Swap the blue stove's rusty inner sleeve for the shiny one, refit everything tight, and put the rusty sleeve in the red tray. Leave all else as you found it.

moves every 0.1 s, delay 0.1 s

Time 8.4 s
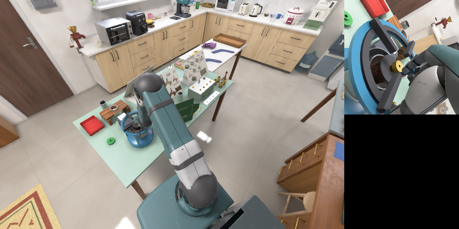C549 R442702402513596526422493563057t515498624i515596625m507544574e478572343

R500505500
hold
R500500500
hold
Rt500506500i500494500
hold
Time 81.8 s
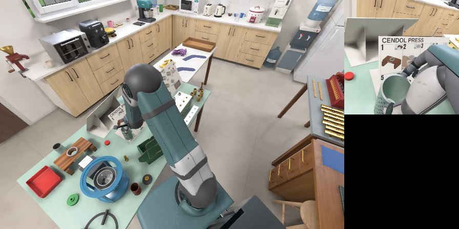C549 R420678373465593489472500596033t514513624i515577625m506545563e477551321

R474494451500488500500
R474499451500488500500
R474501451499488500500
R475502450499488500500
R475504450499488500500
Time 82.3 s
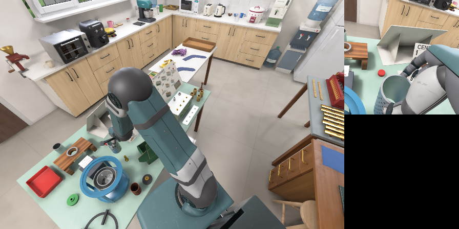C549 R408676348468593482452500588033t514513624i515577625m506545563e472549310

R475505451499488500500
R476506454500489500500
R477507457500490501500
R482507465500492501500
R487506473500494500500
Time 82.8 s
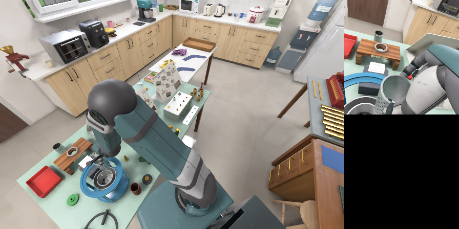C549 R396679324472593476435500576033t514513624i515577625m506545563e464551302

R493503484500496500500
hold
hold
hold
R502514498499501501500
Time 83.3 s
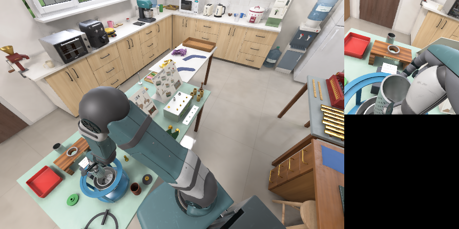C549 R394681318474593475431500573033t514513624i515577625m506545563e462552301

R504529496498502502500
R503536497
R501535499
R501535500
R501534500
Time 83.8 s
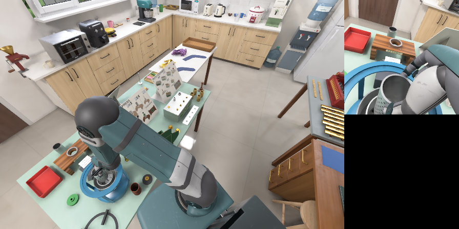C549 R395696317472592474433500574033t514513624i515577625m506545563e451565305

R501531501
R500526501
R500520501
R501515500
R501512500
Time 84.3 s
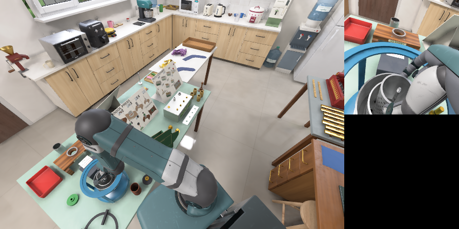C549 R395711317472592474433500574033t514513624i515577625m506545563e445577307

R500509501
R500507501
R501504500
R501502500
hold
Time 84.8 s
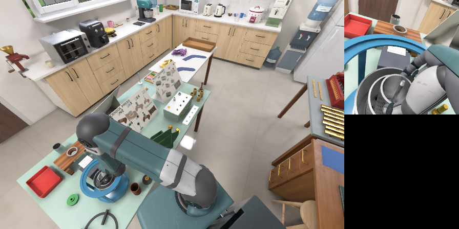C549 R395715317471592474433500574033t514513624i515577625m506545563e444580308

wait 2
Rt501509499i501492499
Rt500501500i500500501
R500500500t500498500i500502500
R500498500t500496500i500503500
R500492500t500490500i500510500m500499503
R501484500t501491500m500500506
R506476502500502501500t501496500m500500506
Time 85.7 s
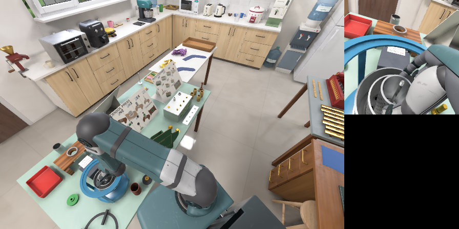C549 R395713317472592474433500574044t514506624i514585626m506544565e445577307

R514474504499504502500m500500506
R529481508498508504500t500502500m500499505
R543489512497512506500i501500500m500499504
R550494514497514506500t500501500
R550496514497514506500
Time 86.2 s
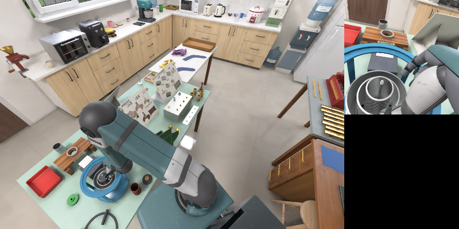C549 R409703321462589475444499583047t515505624i515589626m506543573e452570312

R549502510497514506500
R546510505498512506500
R540522496498509506500
R535533488498506505500
R532538486498506506500
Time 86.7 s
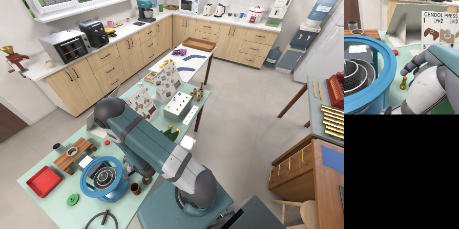C549 R432708323447583481463498593046t515505624i515589626m506543574e449587323

R532539489498507507500m500500501
R532539497498510507500
R532540505498513507500
R532541509498514508500
R531540510498515508500
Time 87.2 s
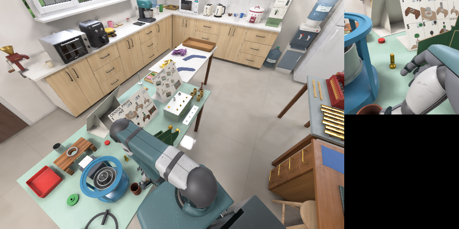C549 R449729321434575489481498598046t515505624i515589626m506543575e451625333

R529538510498515507500
R527534508499513507500
R522527507499511506500
R517521505499509504500
R510512503
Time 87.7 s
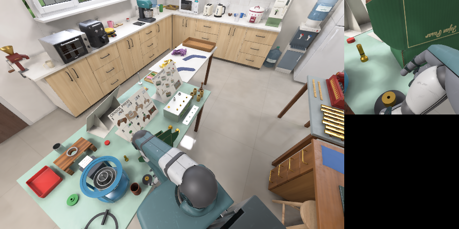C549 R462747326424565504504500600046t515505624i515589626m506543575e464649338

R503504501500502500500
R500500501
hold
R499501501500500500500t500506500i500496500
R491507501500497500500t500512500i500490500
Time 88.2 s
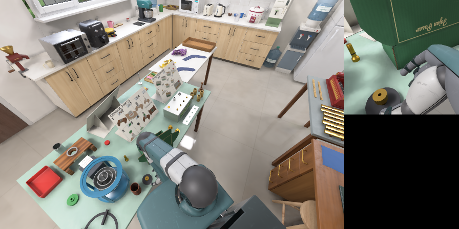C549 R463749327423564506507500600045t515506624i515588626m506543575e466650338

R482514501500495500500
R481515500500494500500t500499500i500495500
R485512500500496500500t500503500i500497500m500500499
R489509501500497500500t500502500i500496500m500501500
R492507501500498499500
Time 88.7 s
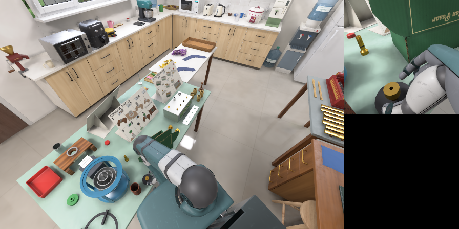C549 R455755327423564500499500600031t515515625i515578626m506543574e462651334

R495504500i500496499
R498501500500499500500t501508499i501491498m500500498
Rt500502500i499500500m500499500
Ri499503500
Rm500500501
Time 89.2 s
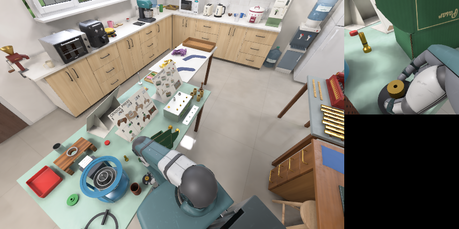C549 R454756327423564499498500600024t515519624i515574625m506543574e461651333

hold
Rt500505500i500496500
hold
Rt500506500
Rt500505500i500496500
Rt500504500i500496500
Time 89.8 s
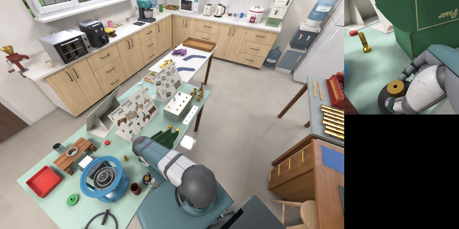C549 R454756327423564499498500600019t515524624i515572625m506544574e461651333

Rt500499500i500496500
Ri500496500
Ri500496500
Ri500496500
Ri500496500
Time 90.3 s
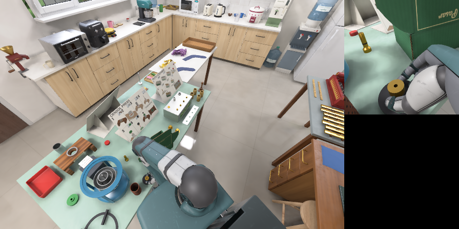C549 R454756327423564499498500600016t515524625i515566625m506544574e461651333

Rt500504499i500498499
Rt501509498i501494498m500500498
Rt501515497i502489497m500500497
Rt501515496i502487496m500500497
Ri502486496m500500497
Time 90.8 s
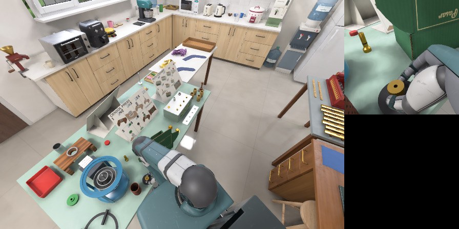C549 R454756327423564499498500600012t515527624i516564625m506544571e461651333

Rt501514496m500500497
Rm500500497
Rm500500497
hold
R500499500m500500497
R500497500500500500500
R501495500m500500497
R501494500
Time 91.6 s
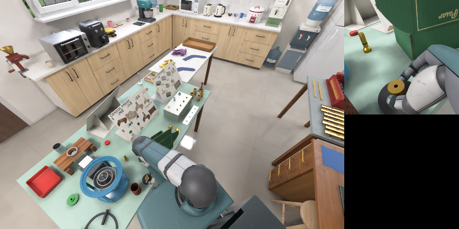C549 R454756327423564499498500600012t515527624i516564625m507544565e461651333

R500492500
R500489500t502514497m500501498
R500490500
hold
hold
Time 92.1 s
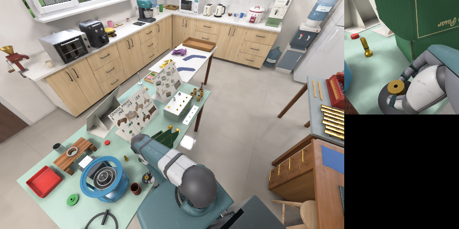C549 R454751327424564499498500600012t515527624i516564625m507545562e460647334

hold
R499493500500500501500
R498485500
R497477500500500502500
R496470499500500503500
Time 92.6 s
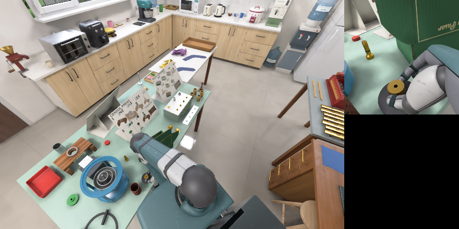C549 R453747327423564499498500600012t515527624i516564625m507545562e458643335

R494464499500499503500
R493461500500499503500
R492460501500500504500
R491460501500500504500
R490460502500499503500
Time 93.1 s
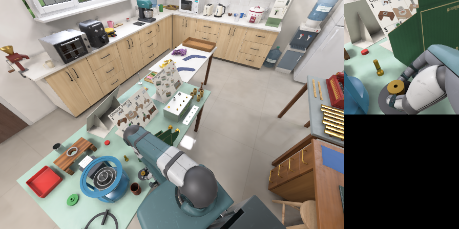C549 R450727327419559498497500600012t515527624i516564625m507545562e454627336

R489460504500499503500
R487461506
R486463508500499502500
R483464510
R480466511500499501500
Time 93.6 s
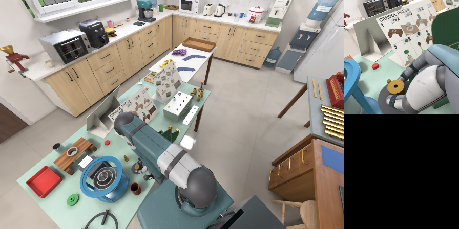C549 R443706330417556497496500600012t515527624i516564625m507545562e452602334

R474472508500497500500
R468478504500494499500
R463486497500492498500
R461493492501490497500
R461498487501489496500
